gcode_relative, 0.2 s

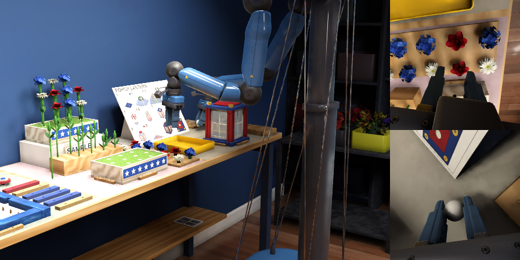R 609 -176 886, 21 35 -91, 85 -53 0, 28. L 388 365 994, 5 3 -100, -94 33 -4, 33. Base. Camera -895 2113 1425, 54 -81 -21, -83 -56 0

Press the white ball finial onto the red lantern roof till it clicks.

T1 G91 G1 X-24.8 Y14.7 Z34.2 A0.0 B0.0 C0.0 S0.0
